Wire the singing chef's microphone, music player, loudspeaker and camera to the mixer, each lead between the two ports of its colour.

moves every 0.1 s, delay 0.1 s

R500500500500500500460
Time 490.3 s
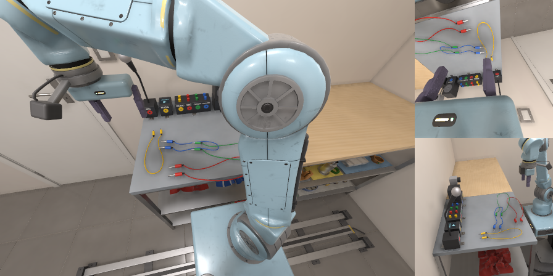C549 R440558311500600499402500481072e516523286

R501504502501498500460
R502509506502495500460
R504516511503491501464
R505522515504488501500
R506526517505486502500
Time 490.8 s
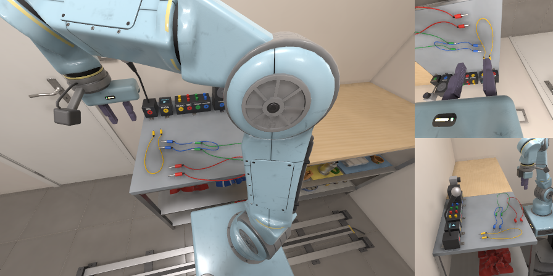C549 R442564315499600503404500472027e518522285

R506530519506484502500
R507531520506483502500
R507531520506483503500
R507531520506483504500
R506530519505483504500
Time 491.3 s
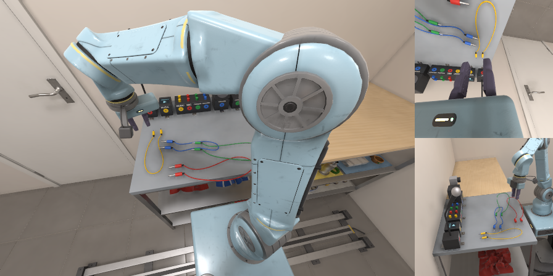C549 R445580325492599512417500444025e522521284

R506531520505483504500
R507532520505483504500
R506530519505484504500
R506530520504484505500
R506531520503483505500
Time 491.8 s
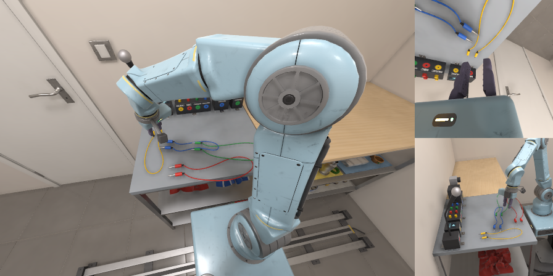C549 R448597336479597516439500420025e525521286

R506531519503483505500
R506531519503483506500
R507531519503483506500
R507530519503483506500e511511535
R506528518502484506500
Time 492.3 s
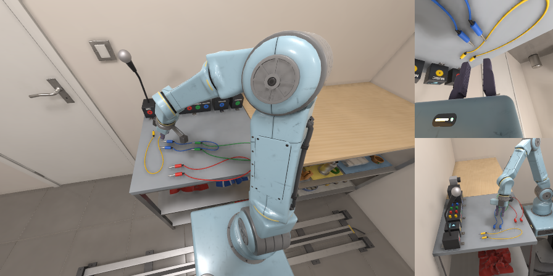C549 R452615346465593512468500405025e527524298

R506525517501485506500
R505522515501486505500
R505516512501489504500
R504511508500492503500
R502506505500495502500
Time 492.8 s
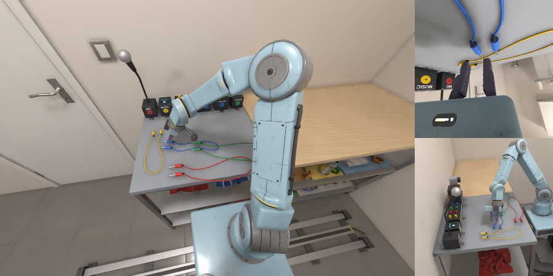C549 R455626354454589503493500400025e535532317

hold
R500500500
hold
hold
R497505500
R493512501
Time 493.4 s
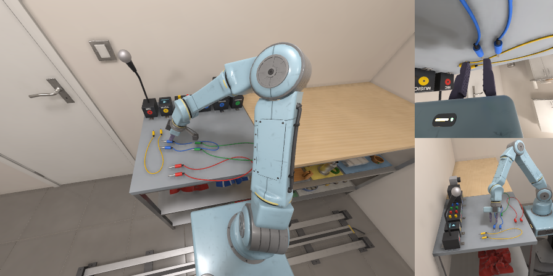C549 R455627355453588502496500400025e537534320

R492515501500500499500
R494515500
R497513500
R500510500
R500506500
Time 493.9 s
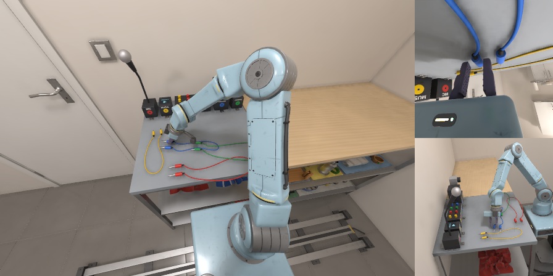C549 R452634355454589502496500400025e532537324

hold
hold
R500501500500500500475
hold
hold
